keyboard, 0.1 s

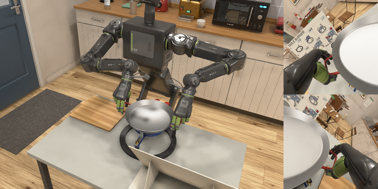R -65 801 1062, 0 100 0, -40 0 -92, 43, tips 14 18 123, 23 82 125, 6 69 125, -10 43 56, -22 41 51. L 204 798 941, 0 100 1, 40 -1 92, 44, tips 15 -17 123, 23 -84 125, 5 -70 124, -10 -43 56, -22 -42 51. Base. Camera 967, 2 56 83, 100 -3 0

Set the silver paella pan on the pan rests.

R> f2 x15 L> f3 x15
